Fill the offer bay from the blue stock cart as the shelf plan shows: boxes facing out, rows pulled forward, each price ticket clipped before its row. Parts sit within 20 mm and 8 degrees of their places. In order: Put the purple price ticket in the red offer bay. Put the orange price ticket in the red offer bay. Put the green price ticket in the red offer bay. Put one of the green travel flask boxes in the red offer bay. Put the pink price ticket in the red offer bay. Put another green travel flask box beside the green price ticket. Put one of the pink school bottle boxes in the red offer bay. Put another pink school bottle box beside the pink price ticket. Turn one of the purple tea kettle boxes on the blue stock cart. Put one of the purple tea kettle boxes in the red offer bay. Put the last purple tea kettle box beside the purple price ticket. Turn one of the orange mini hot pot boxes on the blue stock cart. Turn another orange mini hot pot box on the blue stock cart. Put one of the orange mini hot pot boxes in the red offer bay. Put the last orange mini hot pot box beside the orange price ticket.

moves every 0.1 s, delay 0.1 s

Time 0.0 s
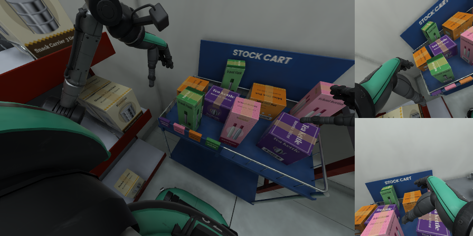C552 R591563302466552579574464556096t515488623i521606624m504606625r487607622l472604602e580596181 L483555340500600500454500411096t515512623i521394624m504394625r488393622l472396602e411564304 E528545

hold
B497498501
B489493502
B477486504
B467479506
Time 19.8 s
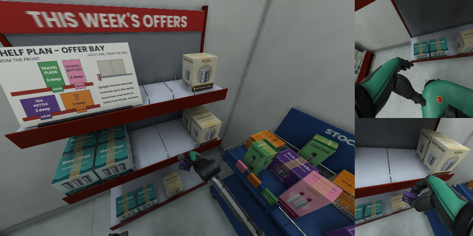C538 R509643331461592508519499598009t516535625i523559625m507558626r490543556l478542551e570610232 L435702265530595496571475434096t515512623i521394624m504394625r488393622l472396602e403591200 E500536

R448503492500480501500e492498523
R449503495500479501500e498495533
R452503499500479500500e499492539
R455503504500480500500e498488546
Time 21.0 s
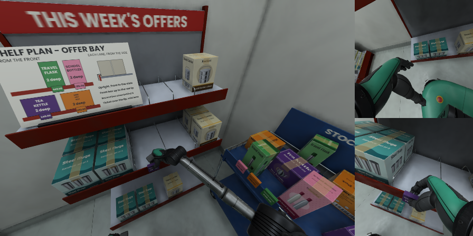C538 R470646334463592484461500592009t516535625i523559625m507558625r490543556l478542551e561602263 L435702265530595496571475434096t515512623i521394624m504394625r488393622l472396602e403591200 E500536

hold
R498501505
R497502510
R496502513
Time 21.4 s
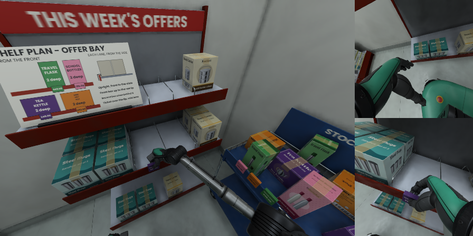C538 R470646335462591484461500592009t516535625i523559625m507558625r490543556l478542551e561602263 L435702265530595496571475434096t515512623i521394624m504394625r488393622l472396602e403591200 E500536

R497502512
R497503510
R498505507
R499506504
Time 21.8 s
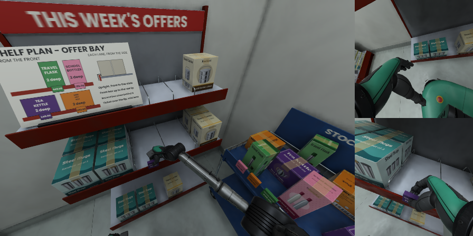C538 R468648339462591484461500592009t516535625i523559625m507558625r490543556l478542551e558601266 L435702265530595496571475434096t515512623i521394624m504394625r488393622l472396602e403591200 E500536

R500507502
R500508501
R500509500
R500510500
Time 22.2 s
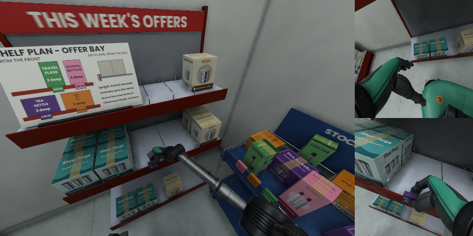C538 R468650340462591484461500592009t515534625i523559625m507558625r490543556l478542551e557600267 L435702265530595496571475434096t515512623i521394624m504394625r488393622l472396602e403591200 E500536

R500509500
R500506501
hold
hold
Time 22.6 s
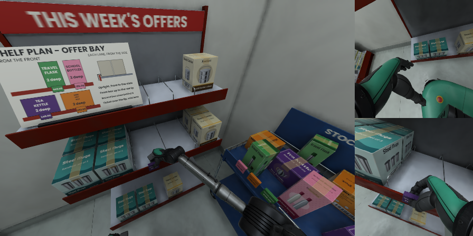C538 R468653340462591484461500592009t515534625i523558625m507558625r490543556l478542551e556601266 L435702265530595496571475434096t515512623i521394624m504394625r488393622l472396602e403591200 E500536

hold
Rt500511497i499496499m499493497
Rt500501500i500501500m500499500
Rt500499500m500501500
Rt500499500i500502500m500502500
Rt500499500i500502500m500503500
Rt500498499i500503500m500503500
Rt500493499i500508500m500508500r500498504l501498502
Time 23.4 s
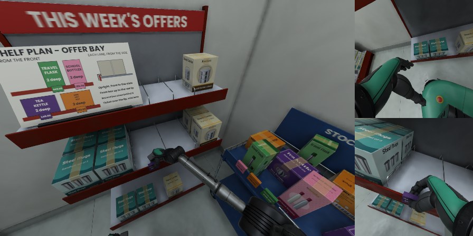C538 R468653340462591484461500592014t515531625i523560625m507560625r490543556l478542551e556601266 L435702265530595496571475434096t515512623i521394624m504394625r488393622l472396602e403591200 E500536

Rt500493499i500506500r500499503l500499503
Rt500496500i500505500r500498507l501498505
Rr500500504l500499503
R500495499t500501500r500500504
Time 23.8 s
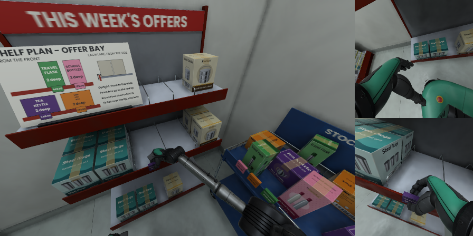C538 R468653340462591484461500592027t515525624i523567625m507567625r490542560l478541554e556601266 L435702265530595496571475434096t515512623i521394624m504394625r488393622l472396602e403591200 E500536

R501486498r500500502l500500502
R503477494r500500502
R506471488r500500502
R512469479499502500500r500500502l500500502
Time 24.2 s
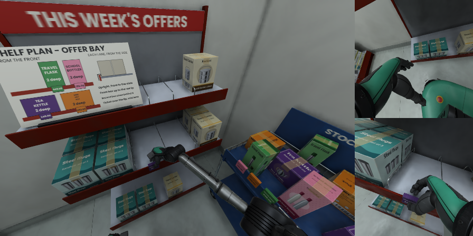C538 R469649339462591484461500592027t515525624i523568625m507568625r490541564l478540557e558601265 L435702265530595496571475434096t515512623i521394624m504394625r488393622l472396602e403591200 E500536

R521469472499504499500r500499501
R532472468500508500500r500499501
R541475469500513500500l501499501
R549481473499516500500e537505465
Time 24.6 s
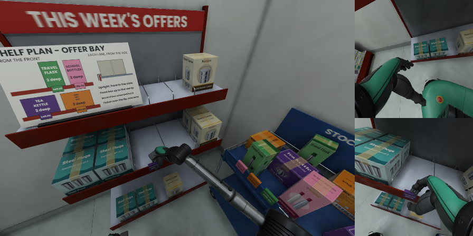C538 R476636329462591487466500594027t515525624i523568625m507568625r490541566l478540559e568604258 L435702265530595496571475434096t515512623i521394624m504394625r488393622l472396602e403591200 E500536

R553486479499518500500e536501465
R556492485499520500500e534498465
R557496489499520500500
R558499493499520499500
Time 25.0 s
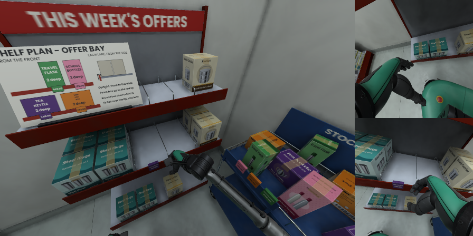C538 R496630320459591496490500600027t515525624i523568625m507568625r490540566l479539560e582605243 L435702265530595496571475434096t515512623i521394624m504394625r488393622l472396602e403591200 E500536

R558502495499520499500
R559504497500521499500
R559506498500521500500
R559507499500521500500
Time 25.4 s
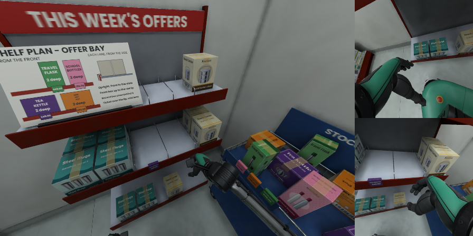C538 R519630318460591507518500598027t515525624i523568625m507568625r490540566l479539560e592602229 L435702265530595496571475434096t515512623i521394624m504394625r488393622l472396602e403591200 E500536

R560508499499520499500e517486473
R560509499499520499500e515486475
R559509500500520499500e511488477
R559511500500521500500e507491477
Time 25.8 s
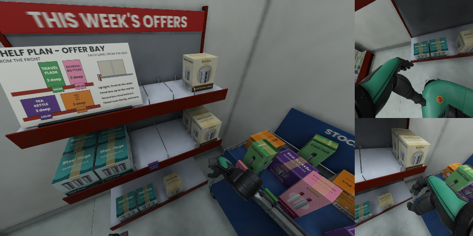C538 R542633318463591517544500590027t515525624i523568625m507568625r490540566l479539560e599597218 L435702265530595496571475434096t515512623i521394624m504394625r488393622l472396602e403591200 E500536

R559511499500520499500e504492480
R559511499499520499500e502493482
R559511499499520499500e499495485
R559511499500520500500e498497488
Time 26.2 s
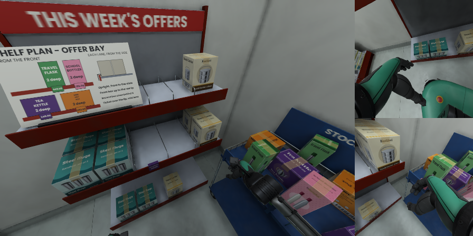C538 R566636318469591527566500575027t515525624i523568625m507568625r490540566l479539560e601593210 L435702265530595496571475434096t515512623i521394624m504394625r488393622l472396602e403591200 E500536

R558512499500520500500e497500490
R556511499500519500500e496502494
R554510499500518499500e495503497
R546509499500515499500e496503500
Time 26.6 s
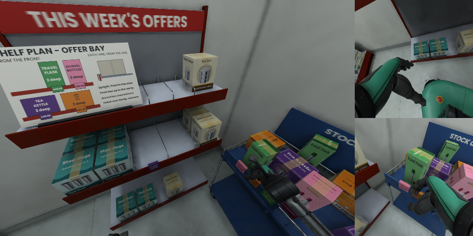C538 R589641319477591534584501555027t515525624i523568625m507568625r490540566l479539560e600592206 L435702265530595496571475434096t515512623i521394624m504394625r488393622l472396602e403591200 E500536

R534507499500512499500e497502502
R520504500500507500500e498502502
R509501500e499501501
Re499501501
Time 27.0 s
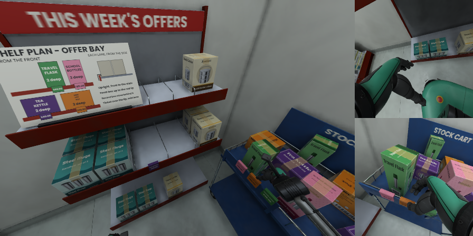C538 R603644319483591537592501540027t515525624i523568625m507568625r490540566l479539560e599593206 L435702265530595496571475434096t515512623i521394624m504394625r488393622l472396602e403591200 E500536

hold
hold
R498508502t500497500i500503500m500503500
R497516504
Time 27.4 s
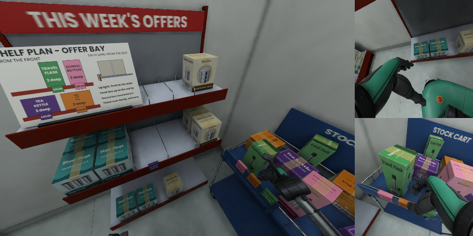C538 R604644319483591537592501540027t515525624i523568625m507568625r490540566l479539560e599593206 L435702265530595496571475434096t515512623i521394624m504394625r488393622l472396602e403591200 E500536

R495521505500500499500
R495521505
R496519504e495506506
R498516504e497504505
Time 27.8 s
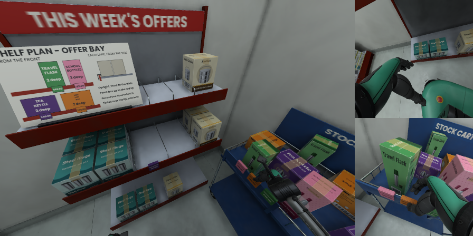C538 R603651320484592537592500540033t515523624i523571625m507571625r490540566l479539560e596596208 L435702265530595496571475434096t515512623i521394624m504394625r488393622l472396602e403591200 E500536

R499514502e497503504
R499511501
R499507500
hold
